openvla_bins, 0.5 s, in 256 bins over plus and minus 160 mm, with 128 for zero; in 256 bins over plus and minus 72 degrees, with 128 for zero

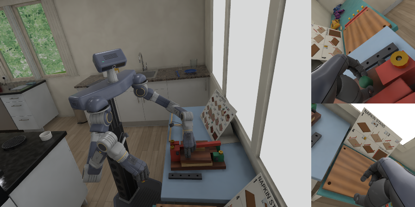R -67 344 801, 13 89 43, 94 3 -34, 18, tips 15 24 125, 16 69 125, 7 44 74, -10 40 66, -22 39 59. L 203 321 1111, 13 89 43, 8 -44 89, 23, tips 22 -30 123, 22 -69 125, 5 -67 124, -10 -43 56, -22 -42 51. Base. Camera 887, -13 -89 -43

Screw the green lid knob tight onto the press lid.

128 128 128 128 128 128 47 128 128 128 128 128 128 128 128 128 128 128 128 128 128 128 127 129 127 129 128 129 56 123 126 128 129 130 127 129 128 128 128 131 135 129 130 134 128 128 128
